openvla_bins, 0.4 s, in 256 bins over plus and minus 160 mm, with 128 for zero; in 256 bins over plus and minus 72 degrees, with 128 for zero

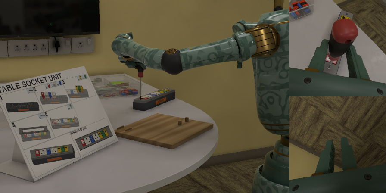R 526 -169 2531, 2 97 23, -36 22 -91, 13. L -22 -135 2038, 33 36 87, 92 10 -39, 33. Base. Camera 545, 0 -97 -23

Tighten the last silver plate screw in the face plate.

128 128 128 128 128 128 31 126 108 112 126 120 126 54 128 128 128
